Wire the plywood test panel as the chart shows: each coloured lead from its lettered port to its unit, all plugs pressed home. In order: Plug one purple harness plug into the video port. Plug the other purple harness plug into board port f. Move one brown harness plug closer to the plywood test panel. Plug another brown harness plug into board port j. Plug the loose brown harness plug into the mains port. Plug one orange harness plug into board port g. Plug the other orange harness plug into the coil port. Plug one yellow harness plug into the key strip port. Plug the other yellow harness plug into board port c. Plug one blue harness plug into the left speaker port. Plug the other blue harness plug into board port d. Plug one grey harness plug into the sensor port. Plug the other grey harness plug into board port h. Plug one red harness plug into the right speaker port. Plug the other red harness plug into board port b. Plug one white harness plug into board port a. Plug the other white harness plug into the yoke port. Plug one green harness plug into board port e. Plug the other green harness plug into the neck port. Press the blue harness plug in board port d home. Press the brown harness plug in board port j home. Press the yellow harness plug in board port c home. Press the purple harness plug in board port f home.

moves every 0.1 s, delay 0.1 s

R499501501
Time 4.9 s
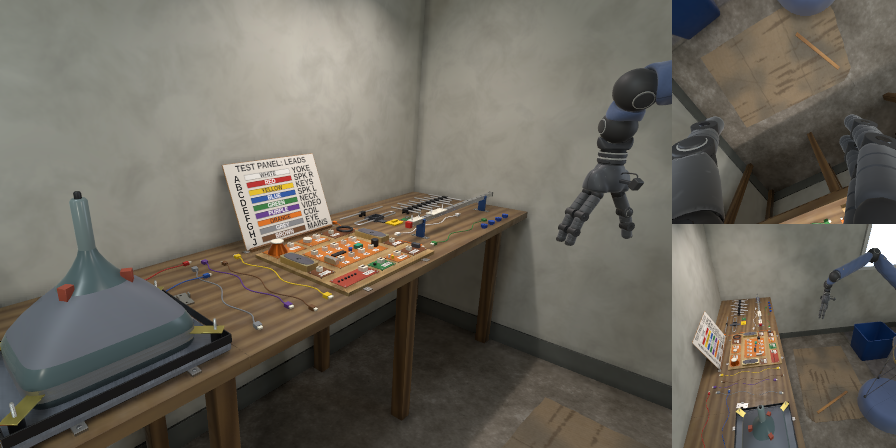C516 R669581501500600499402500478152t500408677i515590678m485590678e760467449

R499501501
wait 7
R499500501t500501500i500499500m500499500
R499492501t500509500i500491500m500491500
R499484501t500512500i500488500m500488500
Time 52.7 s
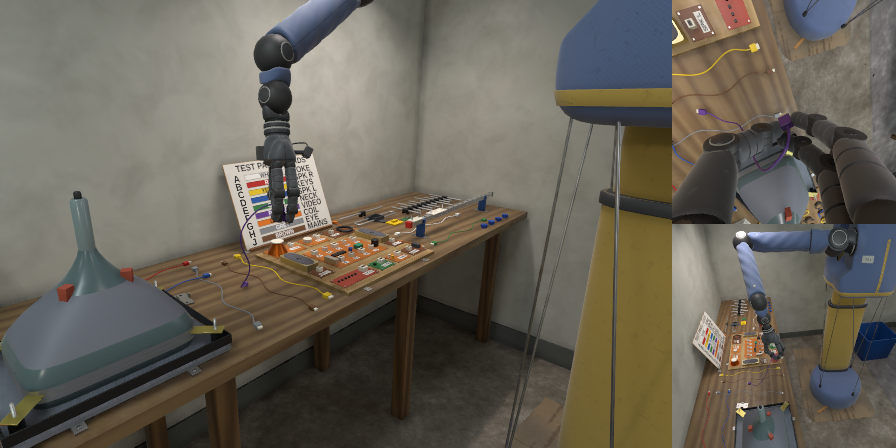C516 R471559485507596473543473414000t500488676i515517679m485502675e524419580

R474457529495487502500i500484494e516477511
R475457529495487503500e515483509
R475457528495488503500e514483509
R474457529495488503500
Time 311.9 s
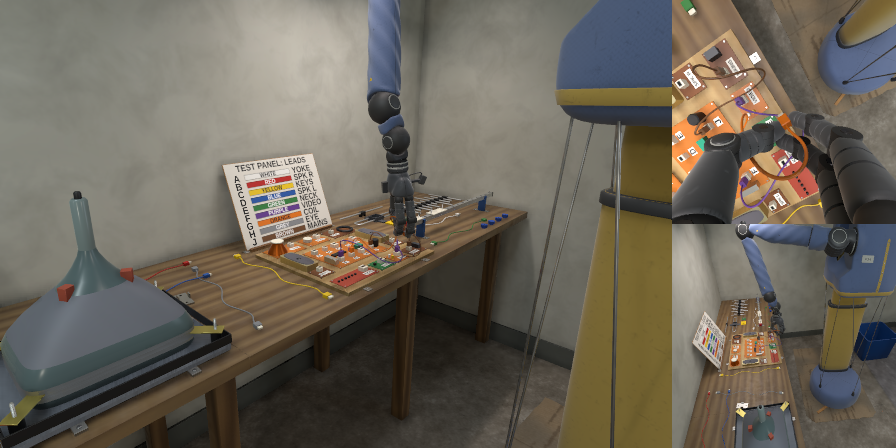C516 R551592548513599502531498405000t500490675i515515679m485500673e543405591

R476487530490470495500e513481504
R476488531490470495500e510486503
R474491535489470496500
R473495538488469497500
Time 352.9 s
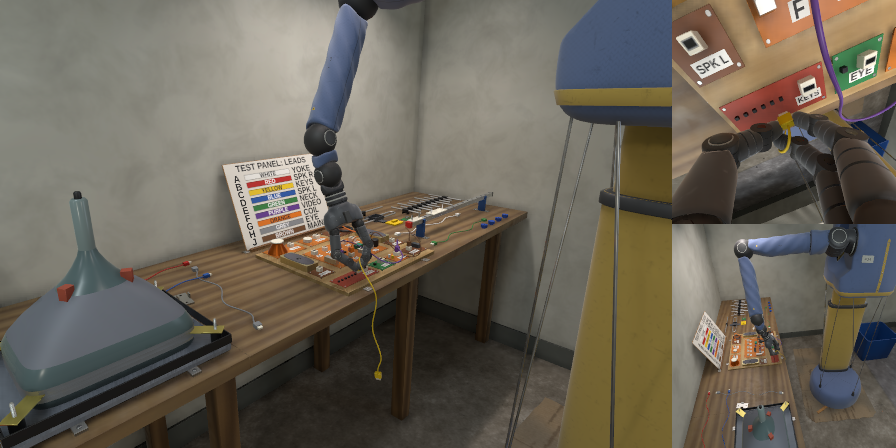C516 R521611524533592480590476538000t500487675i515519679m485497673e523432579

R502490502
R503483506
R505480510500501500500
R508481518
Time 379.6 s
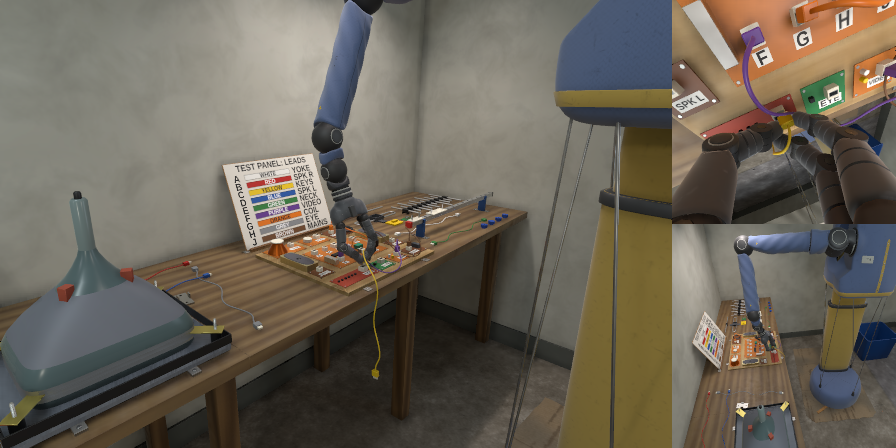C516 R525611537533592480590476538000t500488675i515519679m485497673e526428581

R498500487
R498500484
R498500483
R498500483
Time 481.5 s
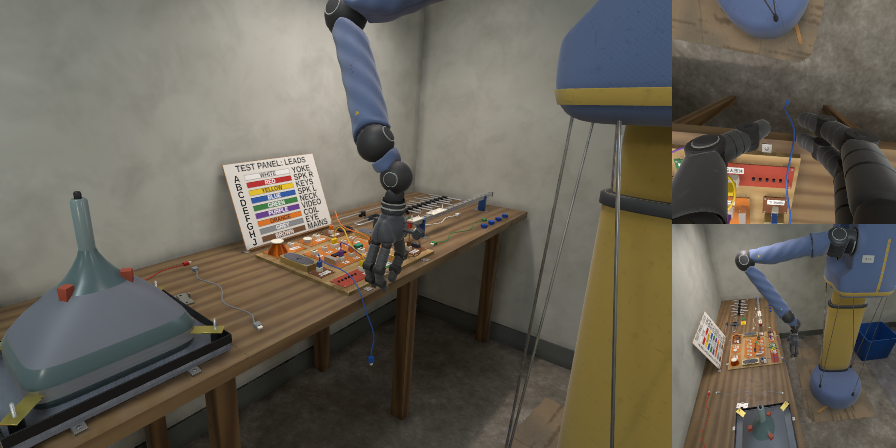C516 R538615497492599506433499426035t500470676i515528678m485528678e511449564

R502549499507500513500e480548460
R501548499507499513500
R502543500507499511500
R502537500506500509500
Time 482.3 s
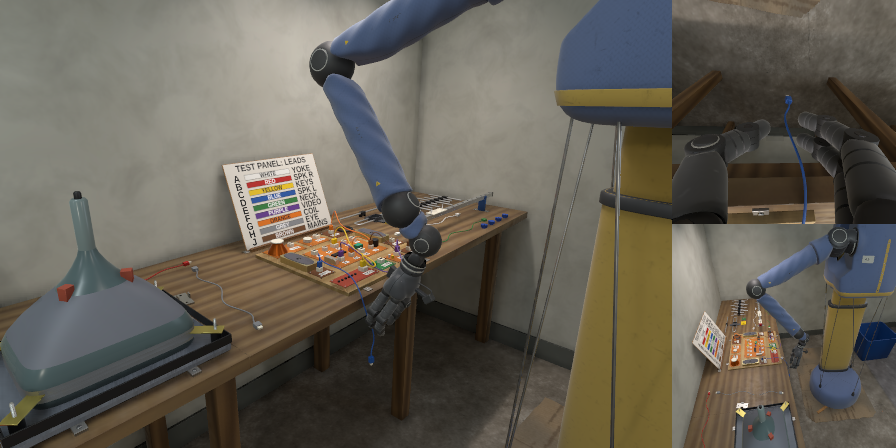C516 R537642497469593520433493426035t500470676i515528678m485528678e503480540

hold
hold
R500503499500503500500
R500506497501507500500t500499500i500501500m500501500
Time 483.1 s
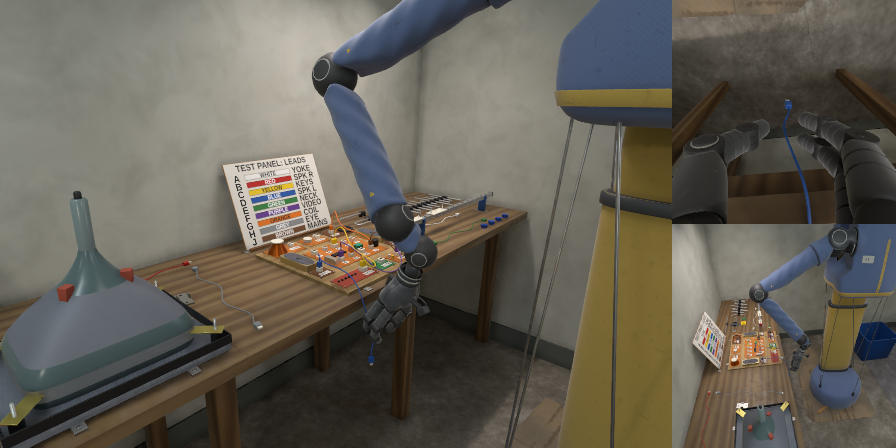C516 R536648494477593529416495446037t500469676i515529678m485529678e506489536

R495521492504527500500e504527476
R495521495505524501500
R494520500504518501500
R494518504503511500500
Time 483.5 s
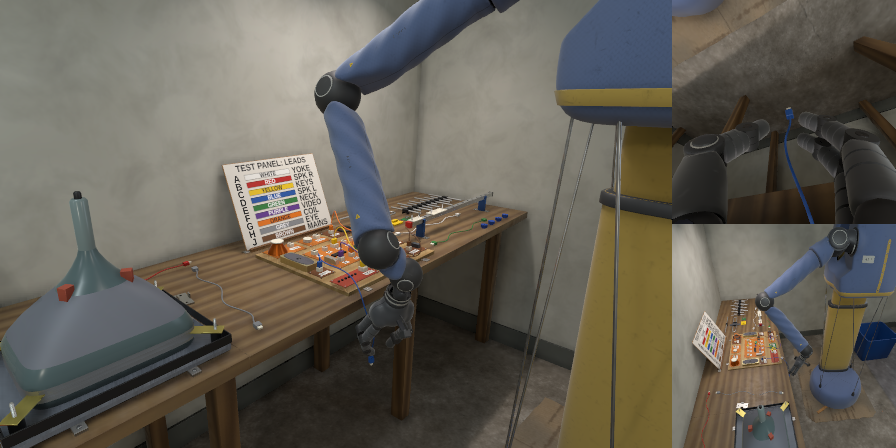C516 R534657493488591540403497477037t500469676i515529678m485529678e508499528

R494513506501505500500
R496508506
R499504504
hold
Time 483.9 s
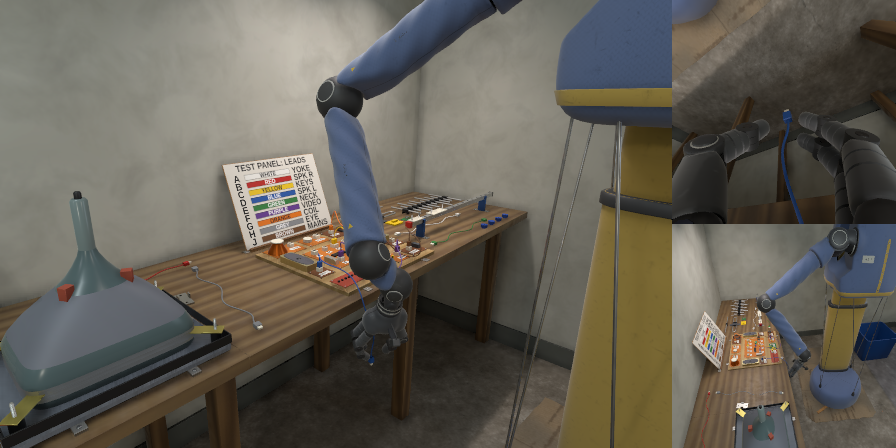C516 R532660495490590541402498482037t500469676i515529678m485529678e509501527

hold
R499503503500501500500t500503500i500496500m500497500
R497507505t500504500i500495500m500495500
R495512508500501499500t500504500i500495500
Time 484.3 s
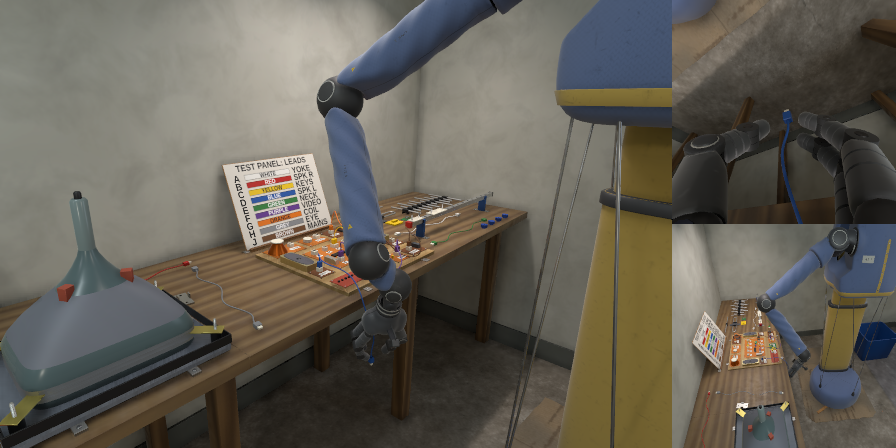C516 R532662496490590542402498482032t500472676i515526678m485527678e509501528

R495514509500501499500t500501500i500499500m500500501
R496512507t500503499i500497499m500498499
R498508504t500502500i500499500m500498500e498499499
Rt500503499i500497499m500497499
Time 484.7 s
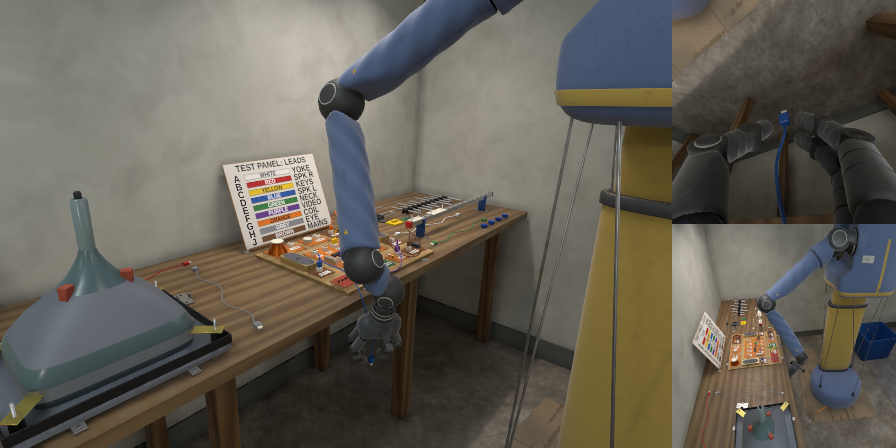C516 R530667499492590542401499483026t500475676i515523678m485524678e509502527

Rt500506499i500494499m500494499
R501500500t500500501i500501500m500499500
Rt500501500i500499500m500499500
Rt500500501i500499501m500499501
Rt500503501i500497501m500497501
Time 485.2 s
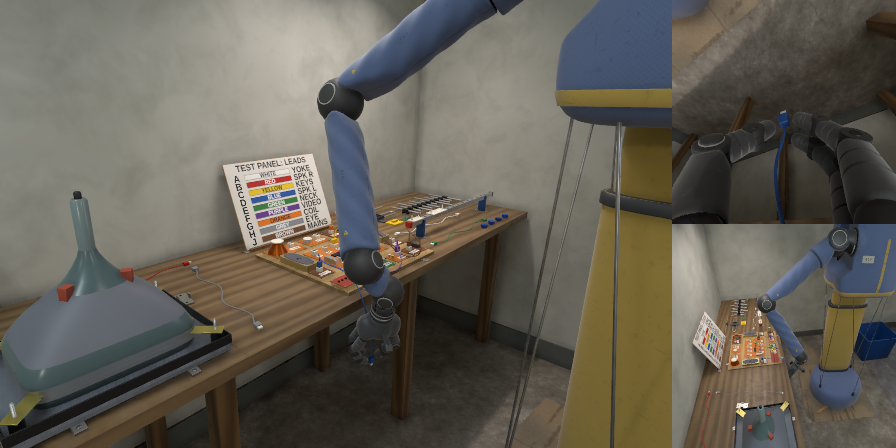C516 R530667499492591542401499483020t500477676i515520678m485521678e509502527

Rt500503501i500496501m500496501
Rt500504500i500495500m500495500
Rt500505500i500494500m500494500
Rt500505500i500494500m500494500
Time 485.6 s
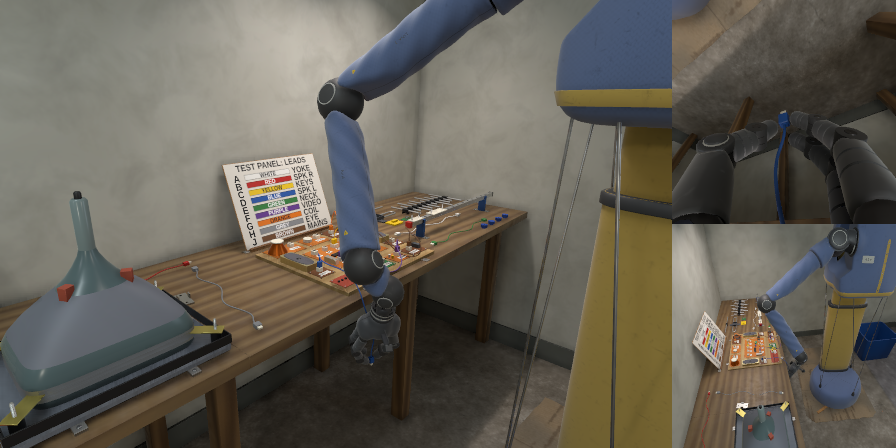C516 R530667499492591542401499483011t500482677i515515678m485516678e509502527

Rt500505500i500494500m500494500
Rt500500499i500499500m500494500
Rt500501500i500497499m500497500
Rt500506498i500494497m500497498
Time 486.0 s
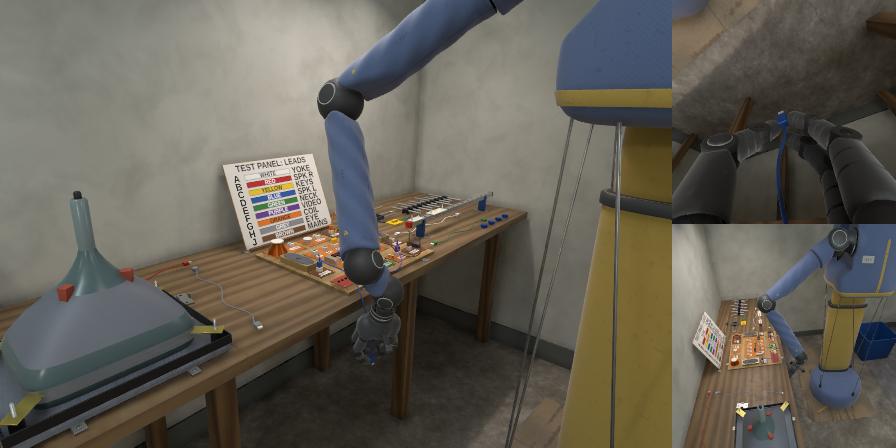C516 R530667499492591542401499483005t500484677i515513679m485509678e509502527

Rt500511496i500491496m500495497
Rt500513495i500489496m500493497
Rm500495498
Rt500509496i500487495
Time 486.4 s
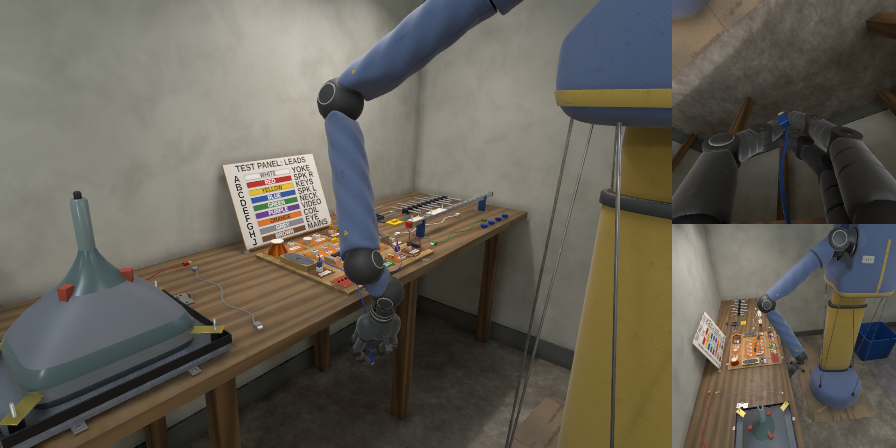C516 R530667499492591542401499483000t500488676i515514679m485504676e509502527

Ri500486494
hold
Rt500511495i500483493m500497498
R502496499t500519491i500477490m500490495
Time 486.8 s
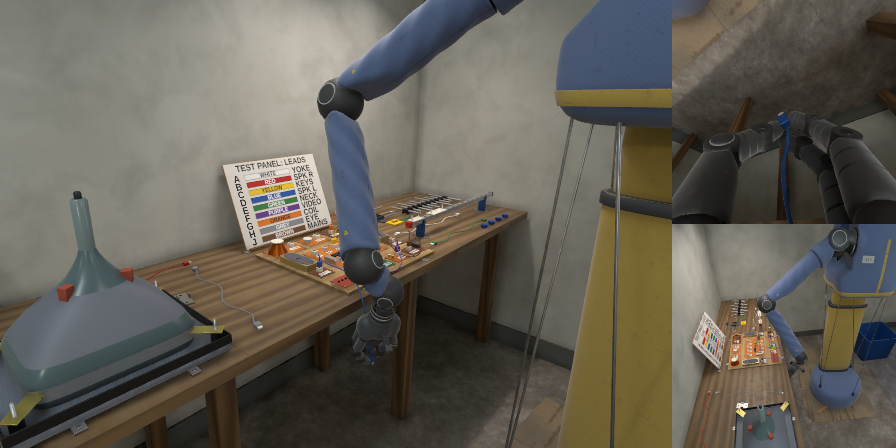C516 R530667499492591542401499483000t500488676i515514679m485503675e509502527

R503490497t500523488i500474488m500488494
R505481495500500499500t500523488i500473487m500489494
R507471495500498498500m500490495
R507460494500495497500t500524487i500474488
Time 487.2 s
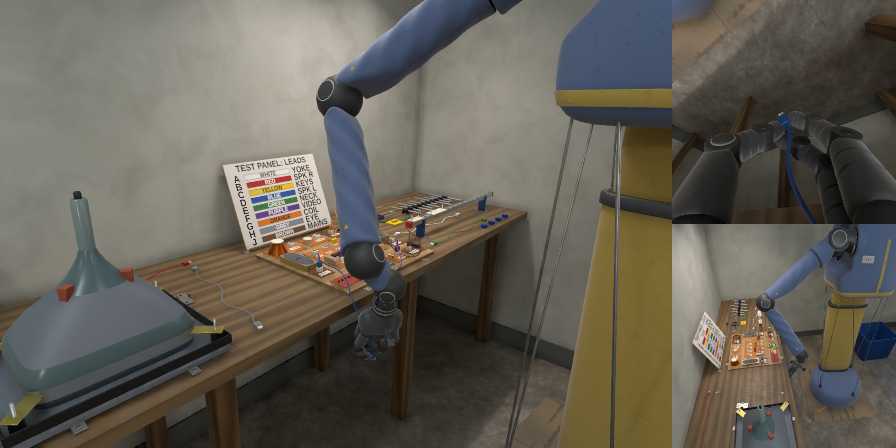C516 R531661498492591541401500483000t500489675i515514679m485500673e508500529

R508452494499492496500e490471515
R507446494499490494500e488466516
R507444495499488492500e490464518
R506445497499486491500e493464520
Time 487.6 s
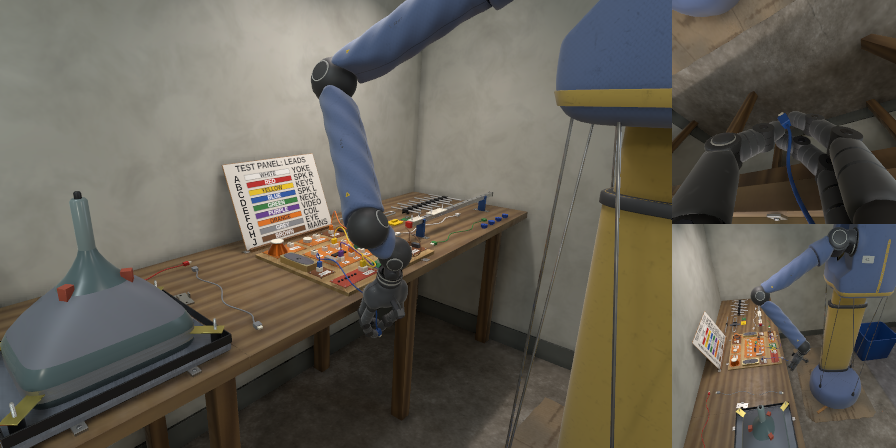C516 R534638495494592538405507469000t500490675i515514679m485500674e504485537

R505448499499484491500
R504453503498481489500
R502458506497477488500
R501464511497474487500
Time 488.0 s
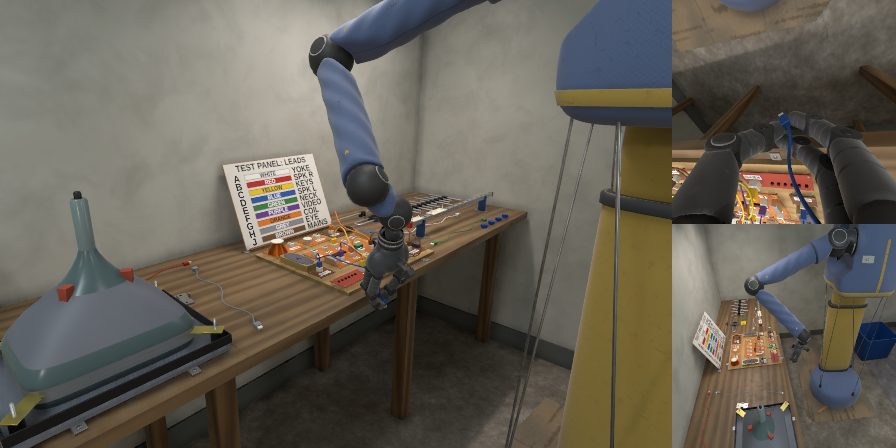C516 R535618496498594533419518444000t500490675i515514679m485500674e504471547

R501468513496472486500
R501470514495472486500
R500471515494471487500
R498473517493471487500
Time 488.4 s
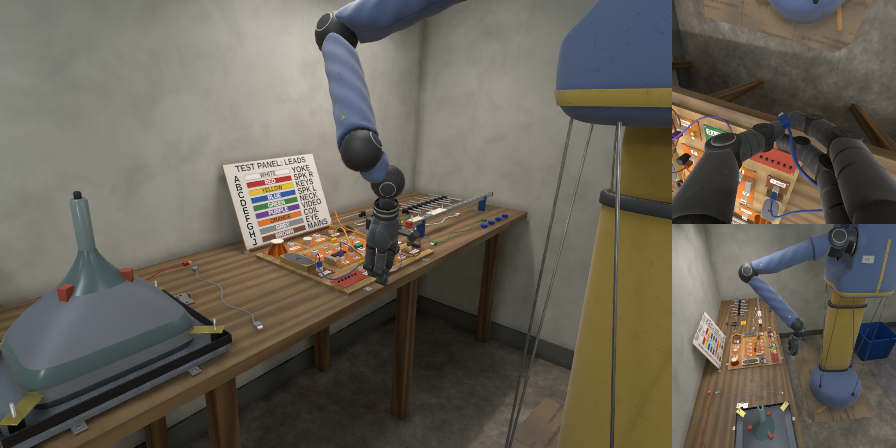C516 R535605501504596527453525415000t500490675i515514679m485500674e509455561

R497475521493471488500
R496479526492470489500
R494482530491470489500
R493484533491470489500
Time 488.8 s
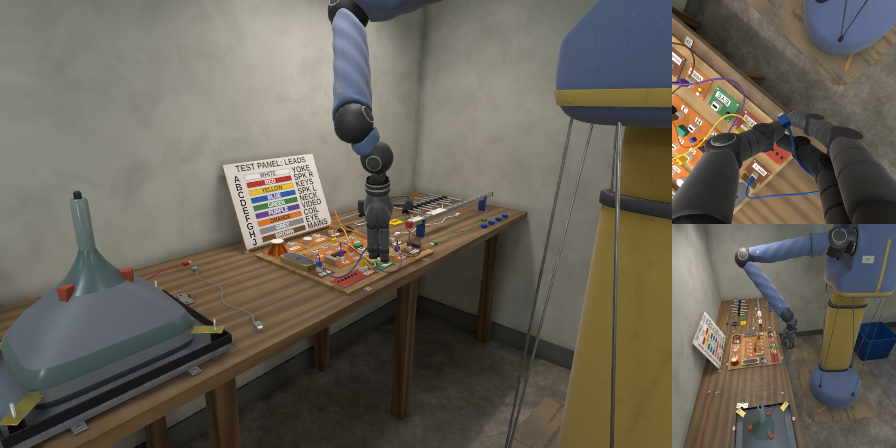C516 R533595511510598519497519402000t500490675i515514679m485500674e518437574

R492485534490469490500
R492486535490469491500
R493485535489469492500e530463523
R493486535488469493500e531467521
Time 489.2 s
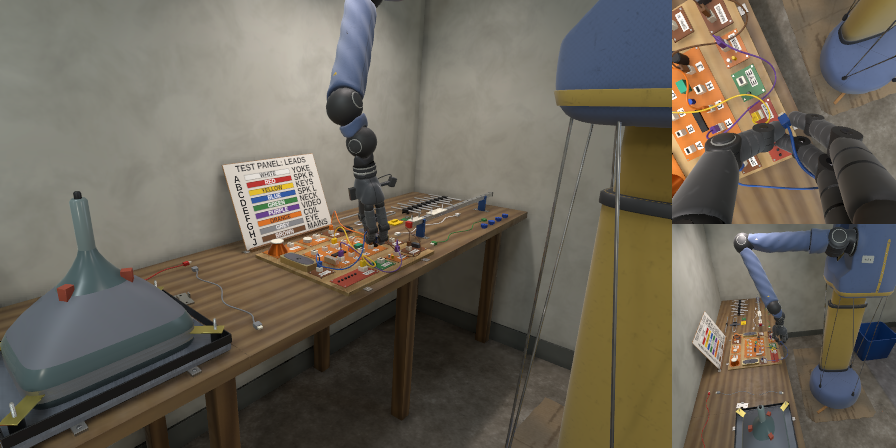C516 R530589525517598511542503409000t500490675i515514679m485500674e529421584

R492487536488470493500
R492489537488470494500
R490492538487469495500
R490497541487469496500
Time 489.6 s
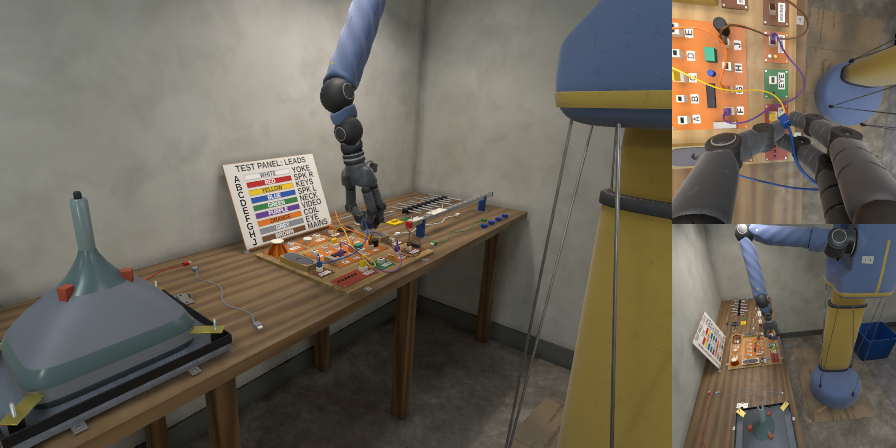C516 R526584541523597501576483437000t500490675i515514679m485500674e539410590

R488501542487470496500
R487503543486471497500
R487505543486471498500e500498500
R487505544485470499500e499502500
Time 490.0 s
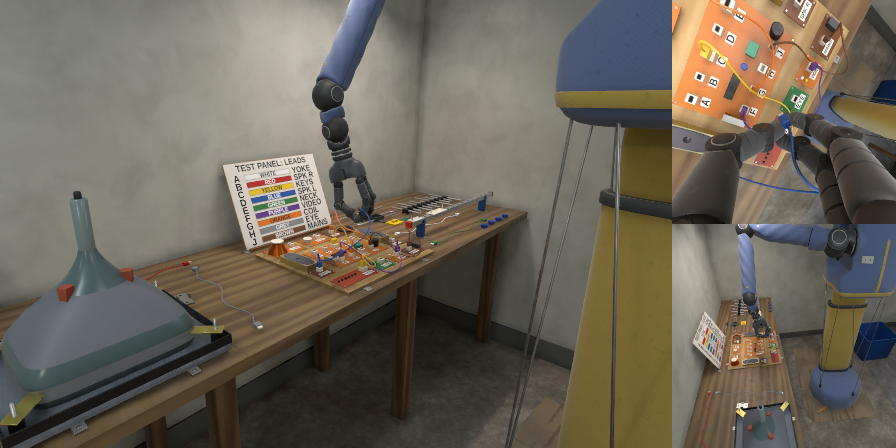C516 R521585558529595493593470478000t500490675i515514679m485500674e541406590

R487505544485471499500
R488508543487475500500
R489511542489479500500
R490517541493485501500
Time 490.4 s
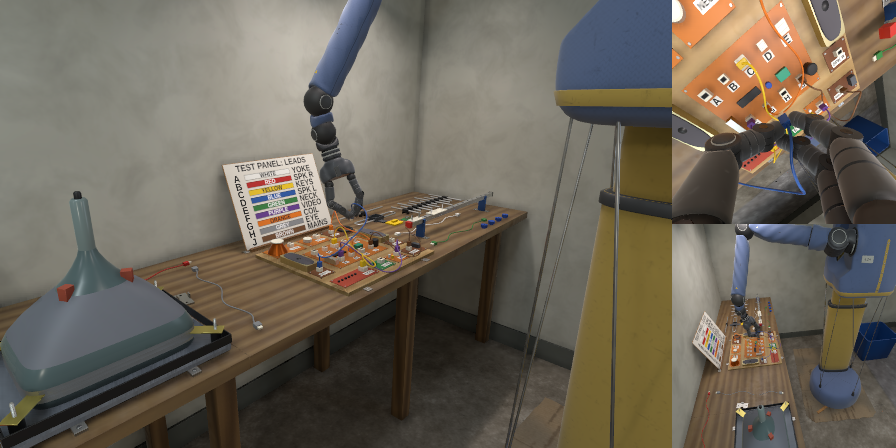C516 R516588576534593485593469519000t500490675i515514679m485500674e538408589

R491521539496491501500
R494523535498496501500
R495521529
R497515521
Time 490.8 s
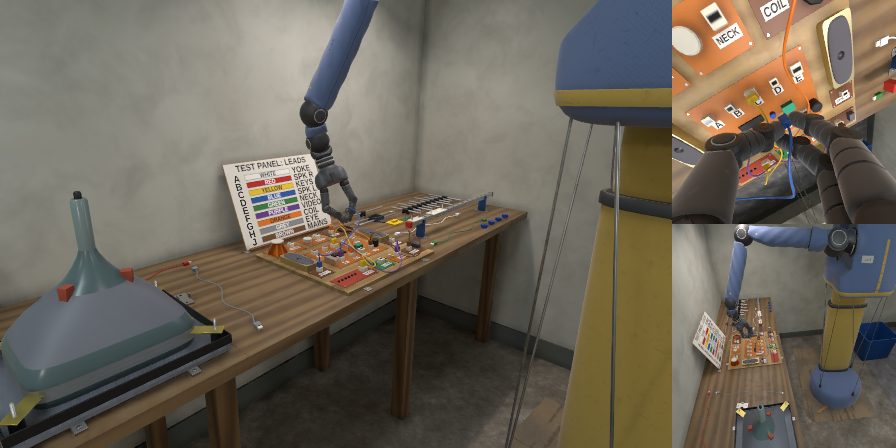C516 R513597591535592483591471529000t500490675i515514679m485500674e533416586

R498509512
R500504506
hold
R501500499501499500500
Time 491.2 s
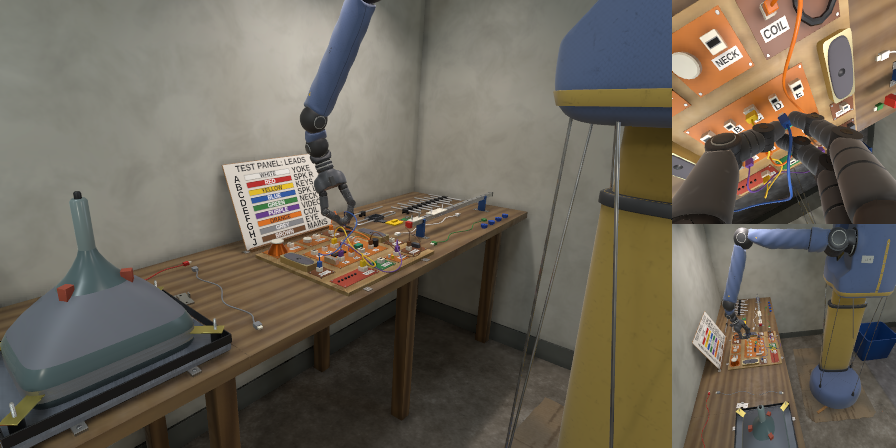C516 R512600595534593484591471528000t500490675i515514679m485500674e531419585

R501500499
hold
R501501500
R501504500500500499500
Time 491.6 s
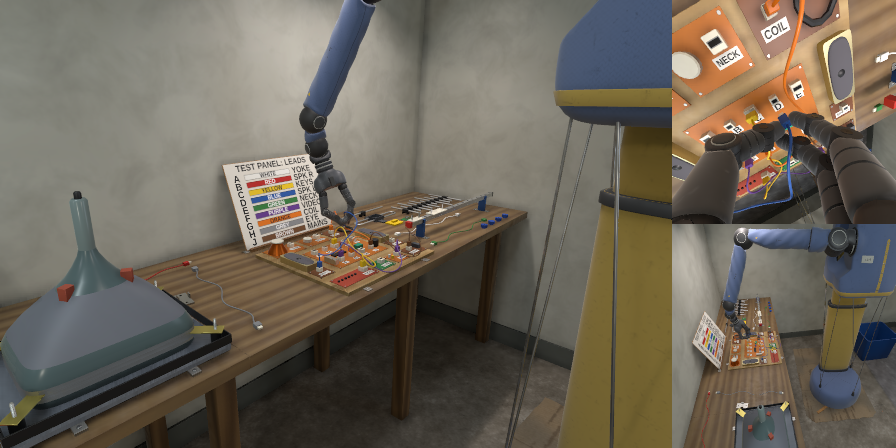C516 R512600595535593485591471529000t500490675i515514679m485500674e531419585

R500509500500501498500
R498515501501501498500
R497519502502501497500
R499518500
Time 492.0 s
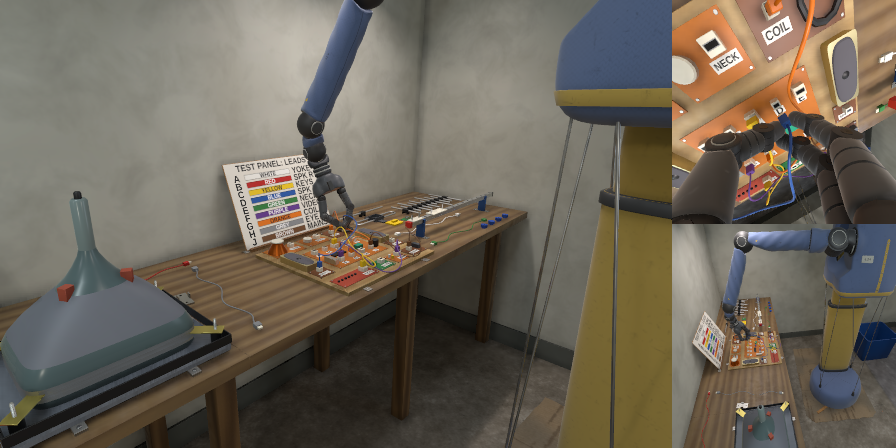C516 R511605596538591485590467528000t500490675i515514679m485500674e527425583

R501515499
R502510499501500500500
R502506499
R501503499
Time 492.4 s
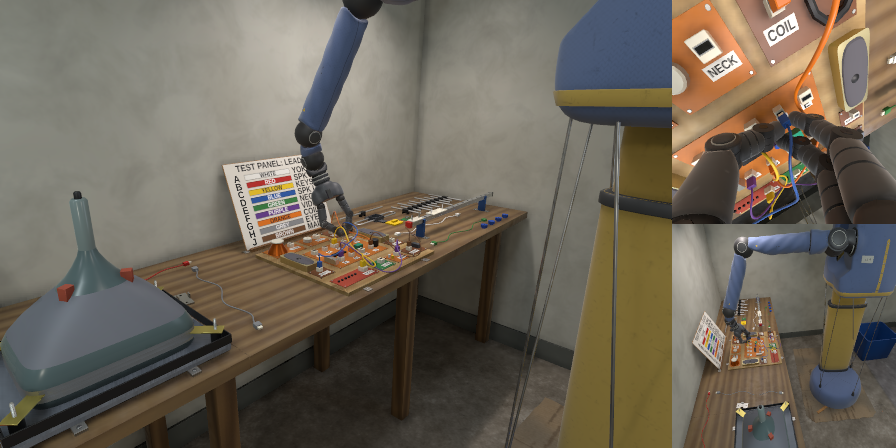C516 R511610595539591486590466527000t500490675i515514679m485500674e525430581

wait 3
R501500499
R501501498
R502502498
R503502498
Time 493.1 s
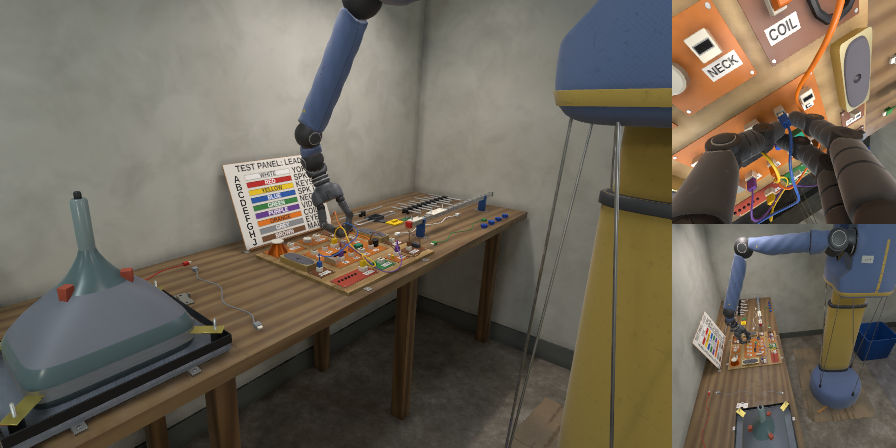C516 R511610595539591486590466527000t500490675i515514679m485500674e525430581

R502502499
R501503499
R501503499
R501503499
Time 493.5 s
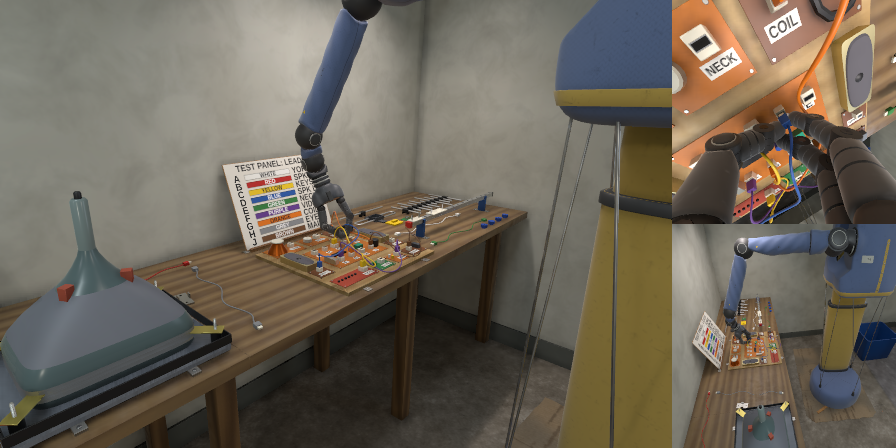C516 R511611594539591486590466527000t500491675i515515679m485500674e525431581

R501500500
hold
hold
hold
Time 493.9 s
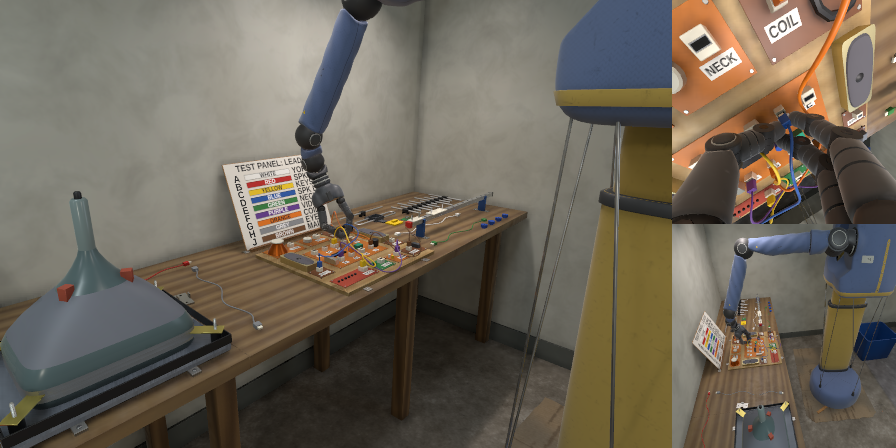C516 R511611595539591486590466527000t500491675i515515680m485500674e525431581

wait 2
R501502499
R501504499
R501505500
R501506500
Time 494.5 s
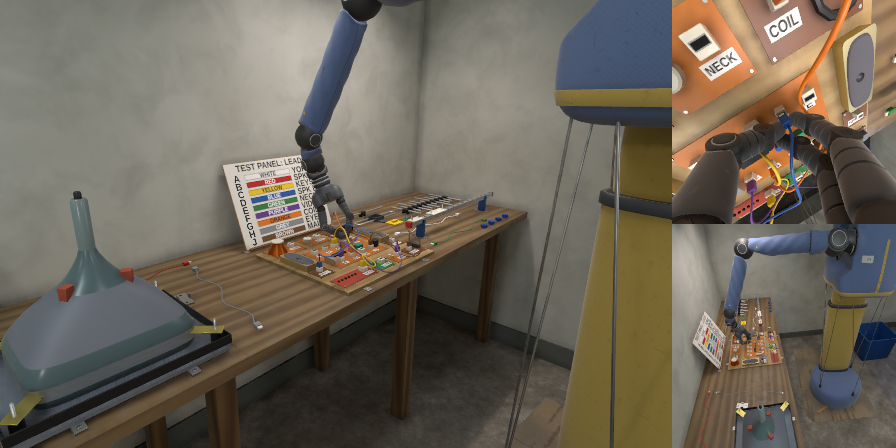C516 R511612594539591486590466527000t500491675i515515680m485500674e525432580

R501508499
R501509499
R501508499
R502507499
